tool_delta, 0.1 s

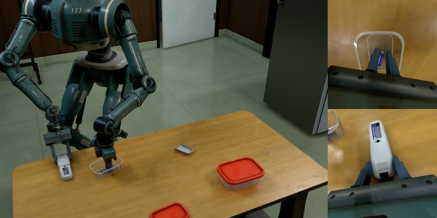R -451 868 1102, 27 70 -65, -92 0 -38, 49. L -241 870 1038, 0 100 1, 41 1 -91, 17. Base. Camera 1385, -1 50 87, 100 2 0

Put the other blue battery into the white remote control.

R500500500500500500490 L500500500500500500495
